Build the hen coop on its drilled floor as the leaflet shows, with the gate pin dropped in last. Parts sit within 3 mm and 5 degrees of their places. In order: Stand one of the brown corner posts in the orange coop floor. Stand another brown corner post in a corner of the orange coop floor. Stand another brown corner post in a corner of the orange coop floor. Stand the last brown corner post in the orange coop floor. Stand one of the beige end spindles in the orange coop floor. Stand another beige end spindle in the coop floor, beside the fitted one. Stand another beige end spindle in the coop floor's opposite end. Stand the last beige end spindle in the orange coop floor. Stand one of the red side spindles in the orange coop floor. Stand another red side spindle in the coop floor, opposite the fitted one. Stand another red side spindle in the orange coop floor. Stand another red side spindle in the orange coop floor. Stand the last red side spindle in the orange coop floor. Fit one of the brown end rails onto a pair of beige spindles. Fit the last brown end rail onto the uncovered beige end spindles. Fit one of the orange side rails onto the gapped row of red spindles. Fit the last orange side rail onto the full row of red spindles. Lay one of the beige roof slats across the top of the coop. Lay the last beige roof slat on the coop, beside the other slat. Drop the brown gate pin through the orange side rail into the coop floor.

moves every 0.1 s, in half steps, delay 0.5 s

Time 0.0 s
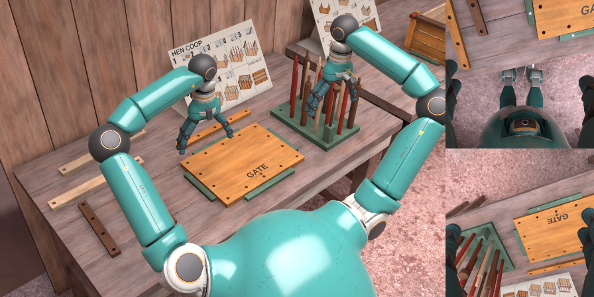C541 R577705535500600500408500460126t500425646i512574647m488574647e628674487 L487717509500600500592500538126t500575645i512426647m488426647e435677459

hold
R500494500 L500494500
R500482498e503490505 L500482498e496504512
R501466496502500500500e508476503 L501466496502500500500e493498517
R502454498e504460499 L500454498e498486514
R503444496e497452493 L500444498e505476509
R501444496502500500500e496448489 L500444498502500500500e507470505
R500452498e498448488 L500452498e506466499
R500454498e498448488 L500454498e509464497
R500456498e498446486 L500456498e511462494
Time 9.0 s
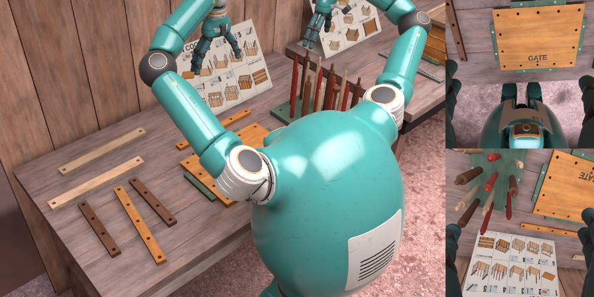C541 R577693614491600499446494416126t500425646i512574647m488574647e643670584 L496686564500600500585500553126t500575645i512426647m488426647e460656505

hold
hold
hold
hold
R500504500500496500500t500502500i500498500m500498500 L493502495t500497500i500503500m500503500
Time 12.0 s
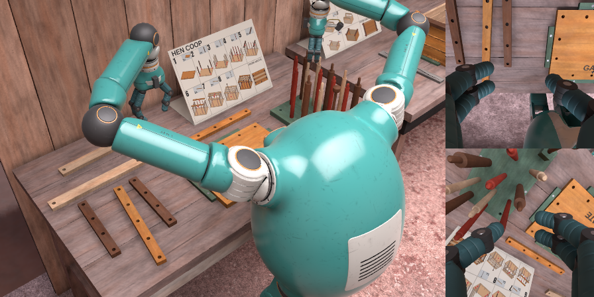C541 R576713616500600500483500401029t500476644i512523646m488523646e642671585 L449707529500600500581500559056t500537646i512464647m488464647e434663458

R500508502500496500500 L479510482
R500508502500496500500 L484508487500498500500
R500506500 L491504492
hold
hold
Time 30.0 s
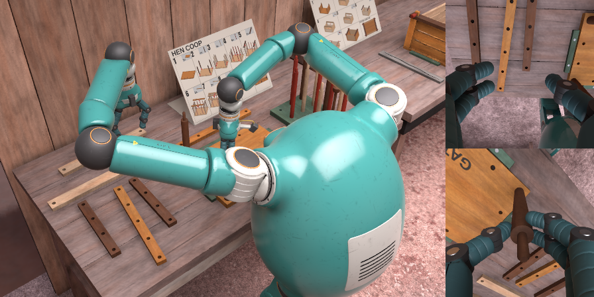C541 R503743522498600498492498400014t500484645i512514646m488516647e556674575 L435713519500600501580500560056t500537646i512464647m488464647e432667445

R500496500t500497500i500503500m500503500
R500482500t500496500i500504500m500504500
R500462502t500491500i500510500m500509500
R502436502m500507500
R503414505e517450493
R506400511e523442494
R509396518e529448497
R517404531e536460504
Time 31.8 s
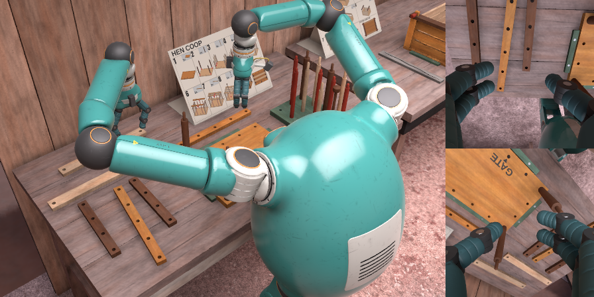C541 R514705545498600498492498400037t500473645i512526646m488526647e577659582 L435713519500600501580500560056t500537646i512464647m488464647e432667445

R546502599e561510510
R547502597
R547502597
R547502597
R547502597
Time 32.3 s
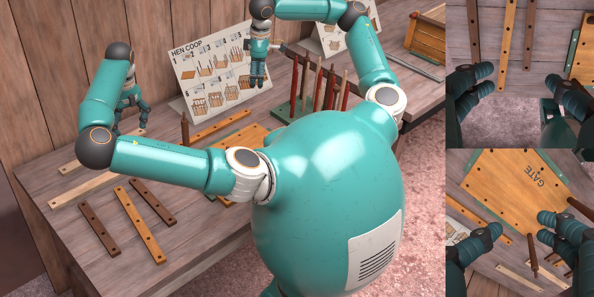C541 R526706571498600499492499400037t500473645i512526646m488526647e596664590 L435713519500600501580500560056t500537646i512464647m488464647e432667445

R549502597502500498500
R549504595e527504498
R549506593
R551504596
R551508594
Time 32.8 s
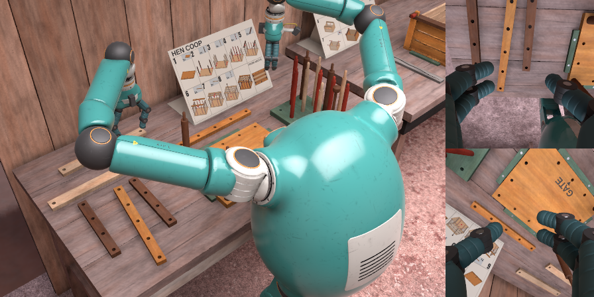C541 R539706598498600499492499400037t500473645i512526646m488526647e611668592 L435713519499600501580500560056t500537646i512464647m488464647e432667445

R551508594
R556510592
R558512589
R561518583502500498500e489504502
R564528580e488506502
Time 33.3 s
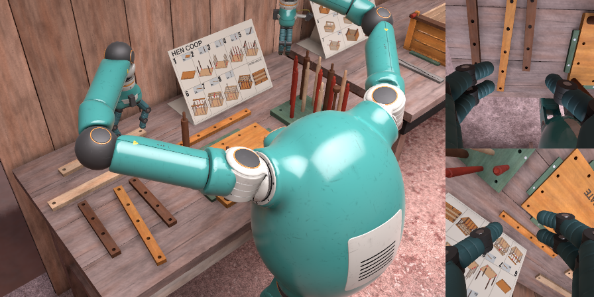C541 R552707624499600499492499400037t500473645i512526646m488526647e617671592 L435713519499600501580500560056t500537646i512464647m488464647e432667445

R561544571e491518505
R553564559e494530509
R539584545e505540509
R525594531e513544508
R512586514e515538505
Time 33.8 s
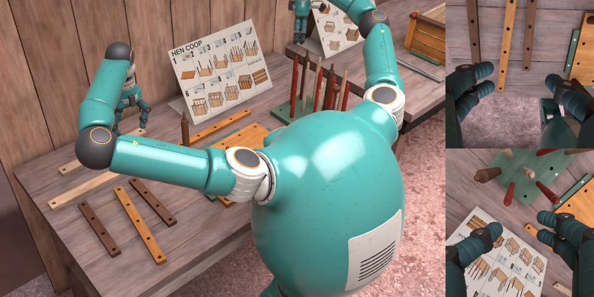C541 R568711648499600499492499400037t500473645i512526646m488526647e615673593 L435713519499600501580500560056t500537646i512464647m488464647e432667445

R503574505
R500552500
R500540500
R500520502
hold
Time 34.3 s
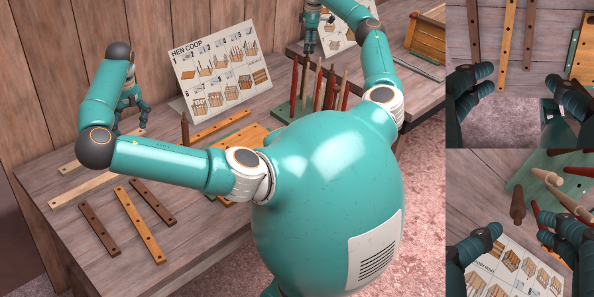C541 R579731660500600499492499400037t500473645i512526646m488526647e614682595 L435713519500600501580500560056t500537646i512464647m488464647e432667445

hold
hold
hold
Rt500504501i500496501m500495500
hold
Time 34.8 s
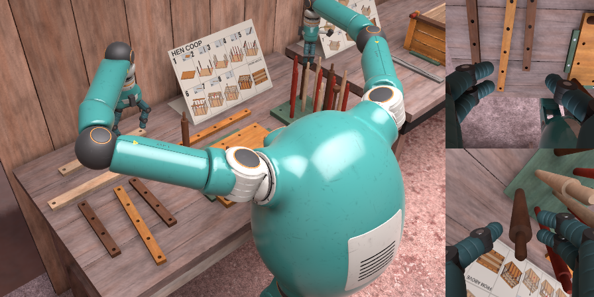C541 R579743661499600500492500400037t500473645i512526646m488526647e617688596 L435713519500600501580500560056t500537646i512464647m488464647e432667445

R500500502t500505500i500496500m500495500
Rt500506500i500494500m500495500
Rt500506500i500494500m500495500
R500500500t500506500i500495500m500495500
Rt500506500i500494500m500495500
Rt500506500i500494500m500494500
Rt500501500i500498500m500499500
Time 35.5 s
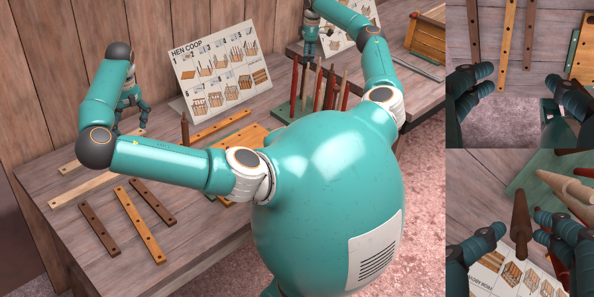C541 R579742661499600500492500400028t500477646i512522647m488522647e616688596 L435713519500600501580500560056t500537646i512464647m488464647e432667445

R500496500t500507497i500496498m500495498
R500484500t500513494i500492496m500491496
R500466500t500517492i500488495m500487495
R500440498
R500418498502500500500m500487495
R501402494504500501500
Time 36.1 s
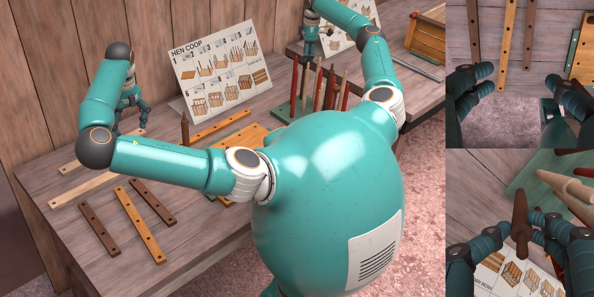C541 R579742661499600500492500400017t500483647i512516647m488517648e616688596 L435713519500600501580500560056t500537646i512464647m488464647e432667445

R502396486506500501500
R501392480508500501500
R500394476508500501500e515446484
R500396474510500502500
R499396471510500502500
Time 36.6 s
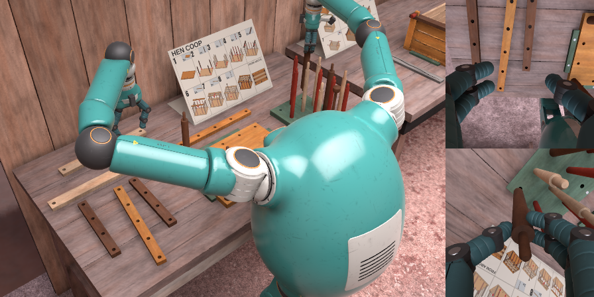C541 R579727661499600501492501400013t500485645i512515646m488516647e615683595 L435713519499600501580500560056t500537646i512464647m488464647e432667445

R495394469510500502500
R489398466508500501500
R479408458506500503500
R466424450e492452476
R447448441500500502500e496452473
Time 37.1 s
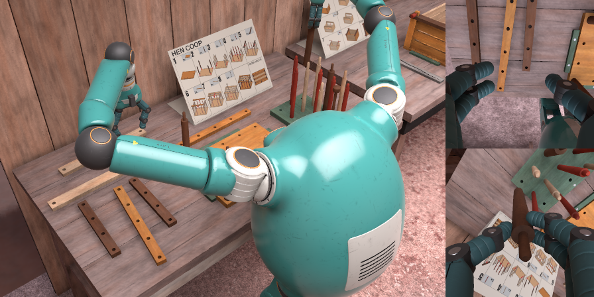C541 R580699655498600509492509401013t500485645i512515646m488516647e618669592 L435713519500600501580500560056t500537646i512464647m488464647e432667445

R432472432499500504500e502462478
R424504433497500504500e502482488
R421526436497500504500e498500500
R421546440495500503500e493510507
R424552443495500503500e489512508
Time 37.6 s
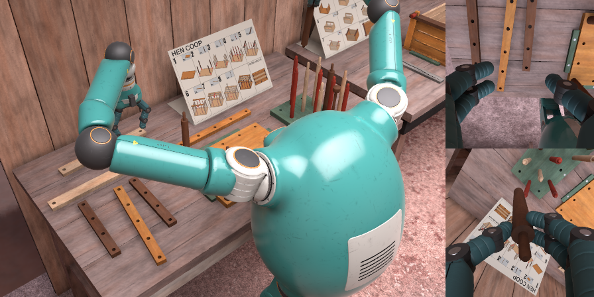C541 R574675644496599515492515401013t500485645i512515646m488516647e618657587 L435713519500600501580500560056t500537646i512464647m488464647e432667445

R428560447494500501500e480516511
R429564452494498501500e474516512
R435578463492498499500e471526515
R443586474490500498500e469530517
R454594486488500496500e467534517
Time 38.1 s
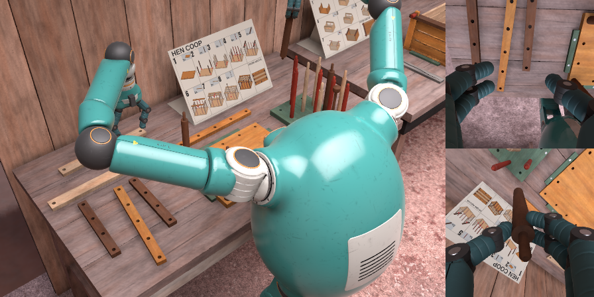C541 R553680626493599513491512401013t500485645i512515646m488516647e617653585 L435713519500600501580500560056t500537646i512464647m488464647e432667445

R463602494488500496500e466540519
R469602501492500497500e473542516
R475604504493500495500e475552518
R483602503
R489596502496500497500
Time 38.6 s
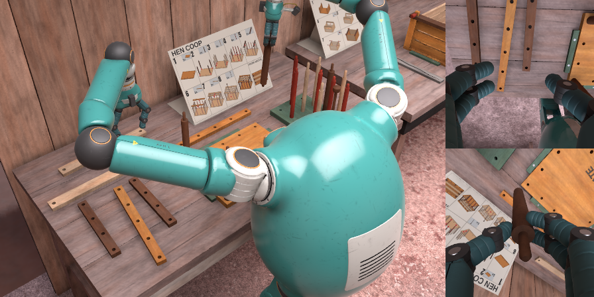C541 R535703615495600505492505400013t500485645i512515646m488516647e608660589 L435713519500600501580500560056t500537646i512464647m488464647e432667445

R496566501
R500544500
R500522498
Rt500514494m500486494
hold
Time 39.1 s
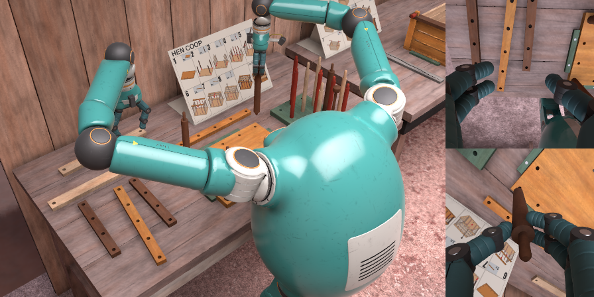C541 R530728615499600499492499400013t500485645i512515646m488516647e602671593 L435713519500600500580500560056t500537646i512464647m488464647e432668445

hold
R498506498
R497512493
R497516495
R498516498
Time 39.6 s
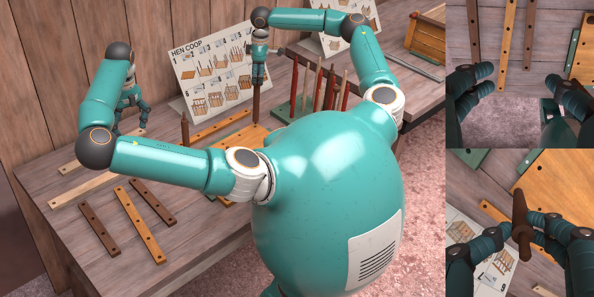C541 R529736615499600499492499400013t500485645i512515646m488516647e602676594 L435713519499600501580500560056t500537646i512464647m488464647e432667445

R500516500
R502516502498500502500
R503518507496498501500
R503518507
R501512504498500502500
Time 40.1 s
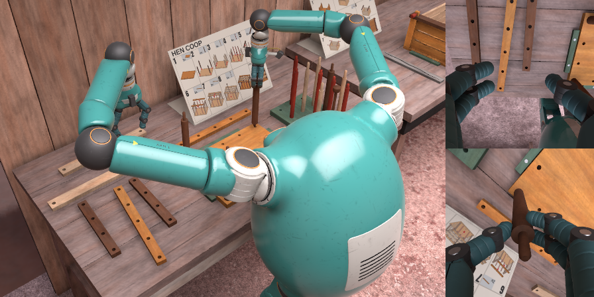C541 R529739614499600499492499400013t500485645i512515646m488516647e602677595 L435713519500600501580500560056t500537646i512464647m488464647e432667445

hold
hold
R500502500
Rt500511496i500492497m500489496
R500500500t500504499i500497499m500496499
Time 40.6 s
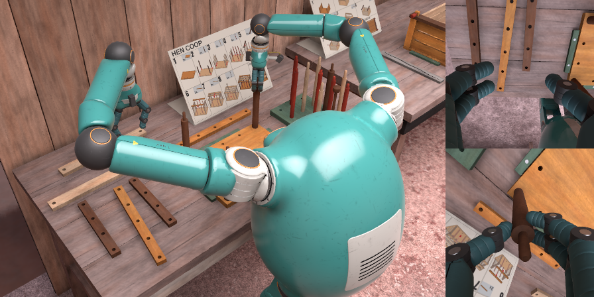C541 R529743615498600497493496400013t500485645i512514646m488516647e602680595 L435713519500600501580500560056t500537646i512464647m488464647e432667445

Rt500499500i500501500m500501500
R500498500t500498500i500502500m500502500
R500496500t500497500i500503500m500503500
R500482500t500496500i500504500m500504500e497486495
R504466499t500489500i500510500m500510500e501478494
R519448495t500491500m500507500e519470493
R540442492 L500504500498500500500
R564438494
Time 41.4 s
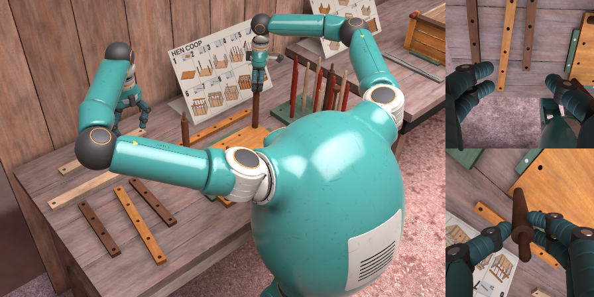C541 R529743615498600496492496400017t500483646i512516646m488518647e602680595 L435713519500600501580500560056t500537646i512464647m488464647e432667445

R585450498
R593462511
R593472528
R592480542500500498500e563490484
R589482549
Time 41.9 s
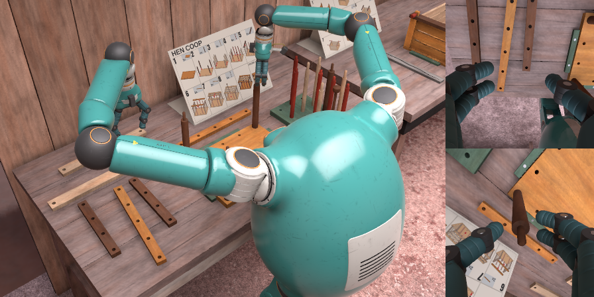C541 R533733615497600496492496400036t500473646i512526646m488527647e606675594 L435713519500600500580500560056t500537646i512464647m488464647e432667445

R589486551502500498500
R591490550
R594496546502500498500
R595502540
R594512532502500498500e551502476
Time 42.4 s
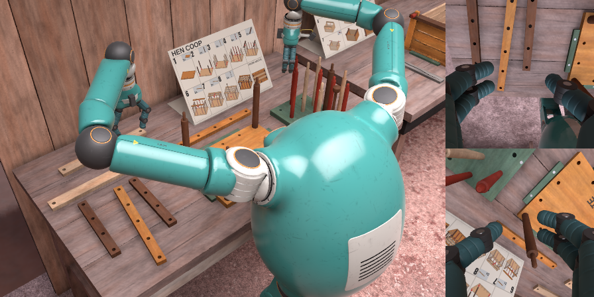C541 R557723620498600497492497400037t500472646i512527646m488527647e627671590 L435713519500600500580500560056t500537646i512464647m488464647e432667445

R591526525e549502476
R574546516503500496500
R551566510
R527568507502500498500
R510564504
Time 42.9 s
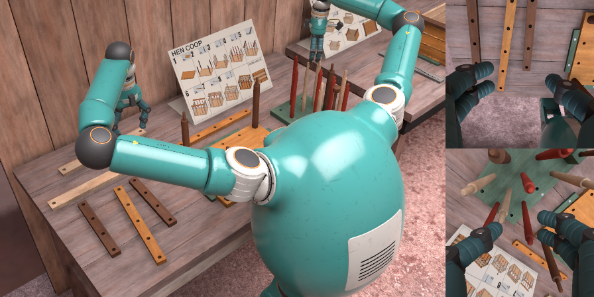C541 R582721632498600498492498400037t500472646i512527646m488527647e640672586 L435713519500600500580500560056t500537646i512464647m488464647e432667445

R502550500
R500536500
R500520500
hold
hold
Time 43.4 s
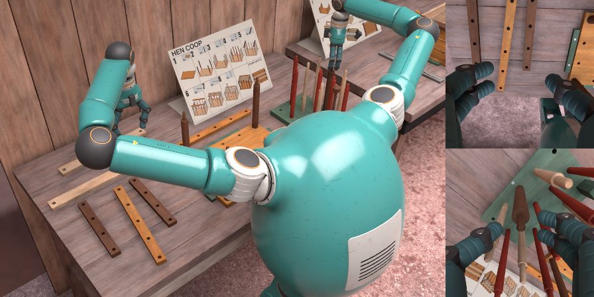C541 R599734637500600500492500400037t500472646i512527646m488527647e650675582 L435713519499600500580500560056t500537646i512464647m488464647e432667445

hold
Rt500505500i500495500m500494500
hold
Rt500506500m500494500
Rt500505500i500495500m500494500
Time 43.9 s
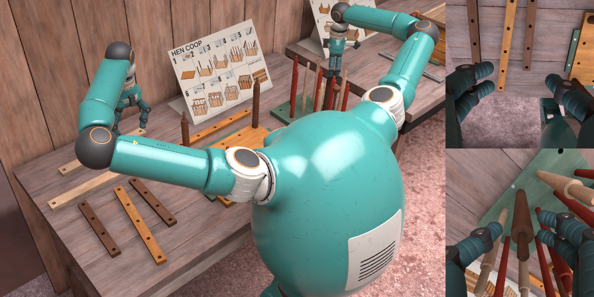C541 R599743637500600500492500400037t500472646i512527646m488527647e650677582 L435713519499600500580500560056t500537646i512464647m488464647e432667445

Rt500505500i500495500m500494500
Rt500505500i500495500m500494500
Rt500505500i500495500m500494500
Rt500501500i500495500m500499499
Ri500495500m500499499
R500498500i500498500
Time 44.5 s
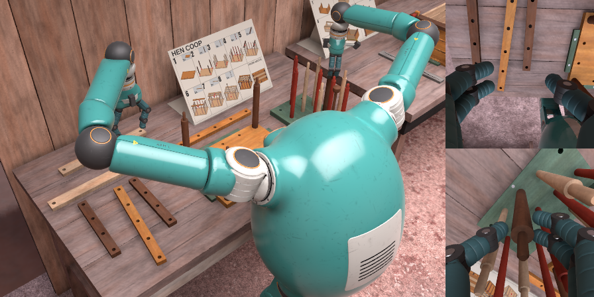C541 R599742637500600500492500400023t500479646i512521646m488519647e650677582 L435713519499600500580500560056t500537646i512464647m488464647e432667445

R500486500t500508497i500497499m500493498
R500466500t500513495i500495497m500490497
R502440498t500513495i500493497m500490497
R508420499m500490497
R527414498
R545418497m500489496e518476479
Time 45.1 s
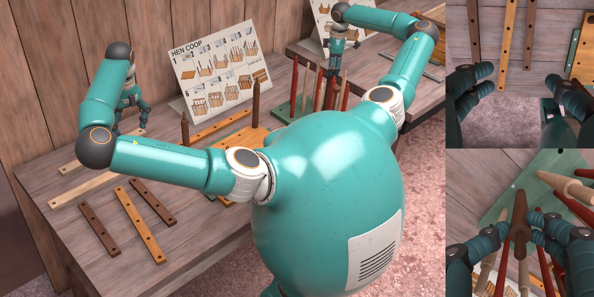C541 R599742637500600500492500400017t500481646i512515647m488517647e650677582 L435713519499600500580500560056t500537646i512464647m488464647e432667445

R566438493e529482472
R578458484e541490462
R571472461e550494454
R555472438
R536472415
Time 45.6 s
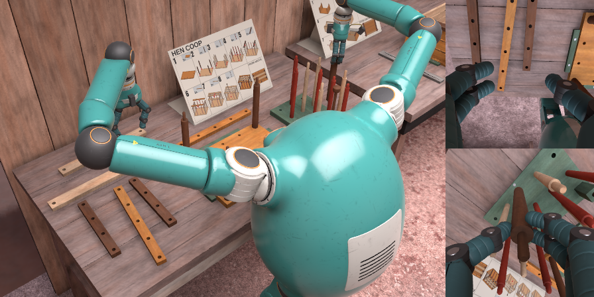C541 R602726637500600500492500400014t500484645i512514646m488516647e651673580 L435713519499600500580500560056t500537646i512464647m488464647e432667445

R520470402500502502500t500512495i500493497m500488496
R505474395t500514495i500492497m500487496
R491476395t500515494i500491496m500486495
R474480398496500499500
R459486404m500485494
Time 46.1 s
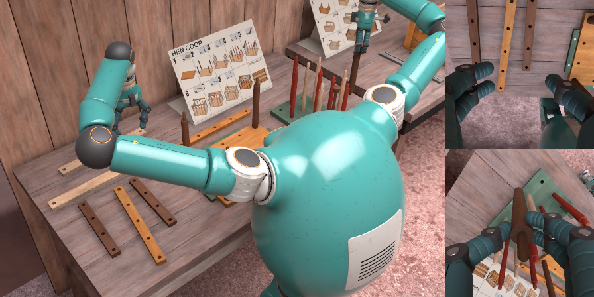C541 R619714629500600500492500400014t500484645i512514646m488516647e663670569 L435713519500600500580500560056t500537646i512464647m488464647e432667445

R441492413i500491497
R426498423498500502500
R411506439
R401512451496500501500
R395518462
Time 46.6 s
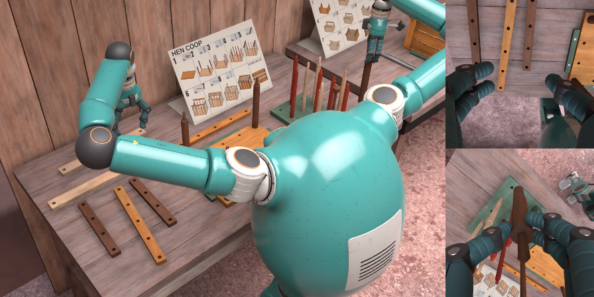C541 R620707601499600501491501400013t500484645i512513646m488516647e674670554 L435713519500600500580500560056t500537646i512464647m488464647e432667445

R396522469e436484568
R399530473
R401538475
R411556477
R422570481
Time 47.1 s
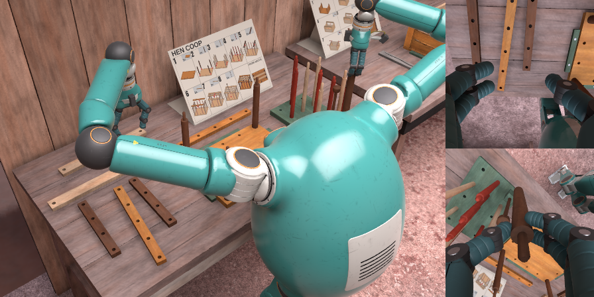C541 R600708582500600500491500400013t500484645i512513646m488516647e669668560 L435713519499600500580500560056t500537646i512464647m488464647e432667445

R443580487
R465582490
R483566495e483516515
R494544499
R500522500
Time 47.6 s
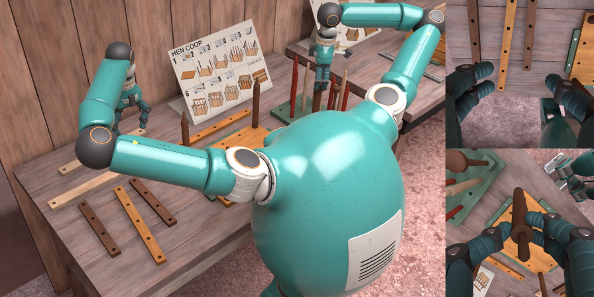C541 R574717575500600498491498400013t500484645i512513646m488516647e648665579 L435713519499600500580500560056t500537646i512464647m488464647e432667445

R500508500t500512495i500493497m500487495
Rt500510496i500495498m500489496
hold
hold
R496506497
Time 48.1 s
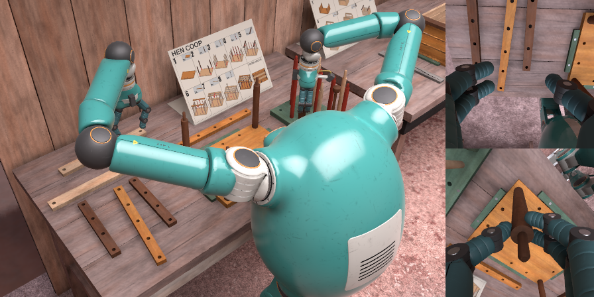C541 R565735572499600498491498400013t500484645i512513646m488516647e639670586 L435713519499600500580500560056t500537646i512464647m488464647e432667445

R494510497
R494514497
R498514500
R502516500500500502500
R504516501
R506518503499500504500
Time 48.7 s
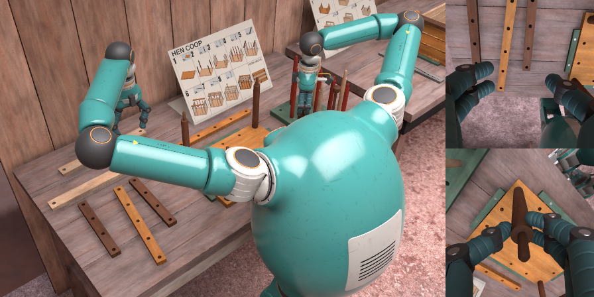C541 R564737572499600498492498400013t500484645i512514646m488516647e638671586 L435713519499600500580500560056t500537646i512464647m488464647e432667445

R506516503
R506510501
R502504500
Rt500511496i500493498m500487496
R500502500498500500500t500513495i500492497m500486495
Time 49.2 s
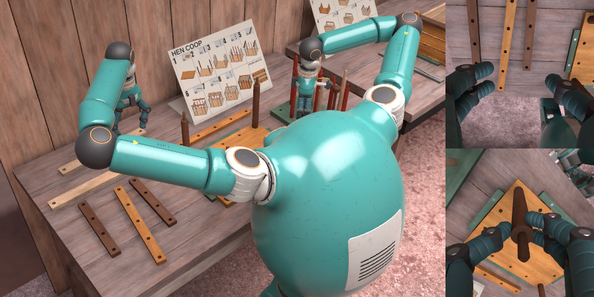C541 R564742572498600498492498400013t500484645i512514646m488516647e638672587 L435713519499600500580500560056t500537646i512464647m488464647e432667445

Rt500514494i500491497m500485494
hold
Rt500511496i500493498m500489496
Rt500504499i500498499m500496499
R500500500t500499500i500501500m500501500
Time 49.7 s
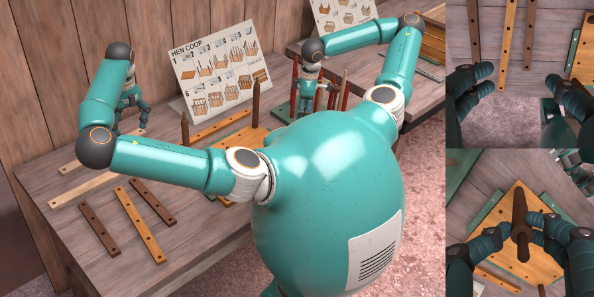C541 R565743572496600498492497400013t500484645i512513646m488516647e640673587 L435713519500600500580500560056t500537646i512464647m488464647e432667445

Rt500498500i500502500m500502500
R500496502t500497500i500503500m500503500
R500480500t500496500i500505500m500504500
R500460500t500494499i500507500m500506499
R502432502t500496500m500504500
R501410506i500504501m500502500
R504400513
R508402524500500498500e505468485
R515428541
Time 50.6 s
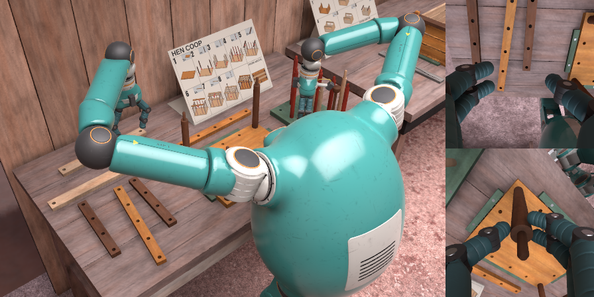C541 R565741572496600497492497400021t500480646i512517646m488520647e640673586 L435713519500600500580500560056t500537646i512464647m488464647e432667445

R521460556502500498500
R528498576
R532528588502500498500
R536552589503500496500
R540564580
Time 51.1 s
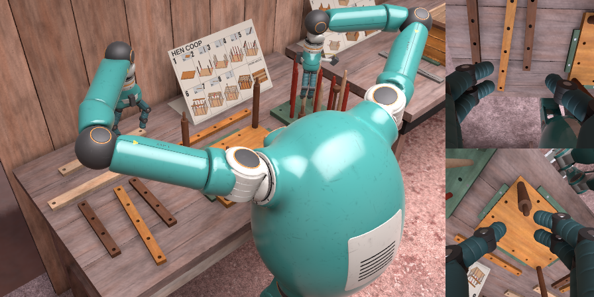C541 R566718575497600498491497400030t500476645i512523647m488523647e642665582 L435713519499600500580500560056t500537646i512464647m488464647e432667445

R551570559502500498500
R558570540502500498500
R545566522
R527562509
R512552502
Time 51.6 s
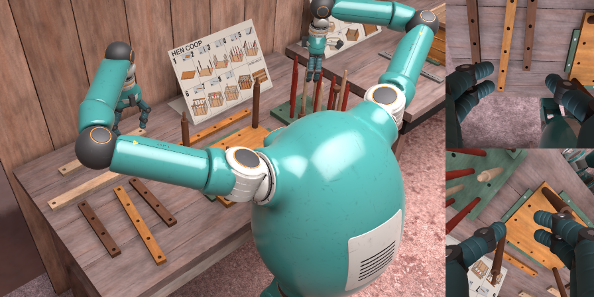C541 R573719596498600499492499400029t500476646i512523647m488523647e647669581 L435713519499600500580500560056t500537646i512464647m488464647e432667445

R504538499e500502500
R500520498
R500506500502500500500
hold
hold
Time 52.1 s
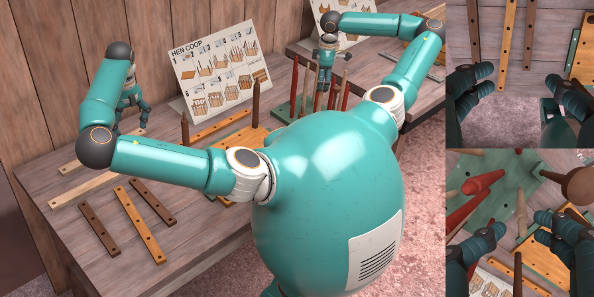C541 R585739605499600499492499400029t500476646i512523647m488523647e655674578 L435713519499600500580500560056t500537646i512464647m488464647e432667445

Rt500504500i500495500m500495500
Rt500505500m500494500
Rt500505500i500494500m500494500
Rt500505500i500494500m500494500
Rt500505500i500494500m500494500
